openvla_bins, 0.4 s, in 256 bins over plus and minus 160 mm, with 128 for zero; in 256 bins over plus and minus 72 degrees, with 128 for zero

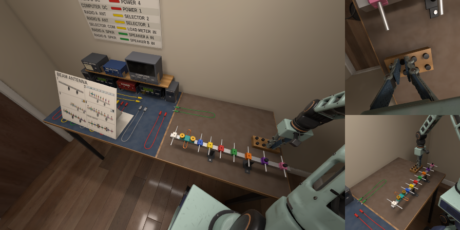R 526 160 675, 0 62 78, -95 -24 19, 13. Head 33 52. Camera 675, 0 -62 -78

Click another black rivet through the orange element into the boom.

126 113 108 128 128 128 0 128 128
